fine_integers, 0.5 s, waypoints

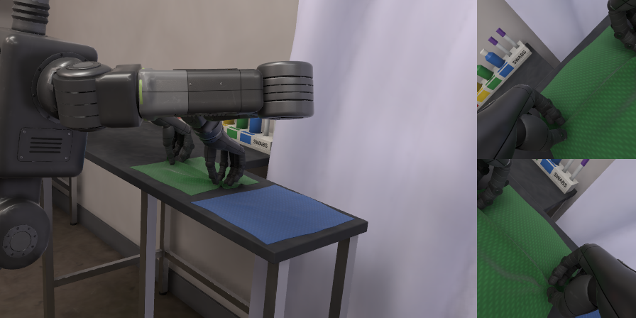R 451 -100 15, 1 0 -100, 98 21 1, 6, tips 16 40 122, 21 56 124, 4 65 125, -12 57 122, -27 59 109. L 456 86 16, 1 0 -100, -98 21 -1, 10, tips 15 -39 126, 21 -57 126, 4 -70 125, -13 -47 121, -27 -49 110. Base. Camera -374 -1076 445, 64 71 -28, 75 -65 7
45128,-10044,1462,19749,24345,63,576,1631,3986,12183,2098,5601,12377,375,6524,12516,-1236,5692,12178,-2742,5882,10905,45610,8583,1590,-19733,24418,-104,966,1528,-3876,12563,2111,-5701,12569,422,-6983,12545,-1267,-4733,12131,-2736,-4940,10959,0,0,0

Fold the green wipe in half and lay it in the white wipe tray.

44986,-10125,1081,19825,24383,-53,0,1631,4576,11988,2022,5111,12308,375,5924,12416,-1237,5613,12180,-2748,5691,10904,45718,8681,1304,-19736,24394,-22,59,1645,-5536,11894,2050,-4437,12205,422,-6572,12446,-1268,-5572,12149,-2736,-5740,10959,2,-12,0
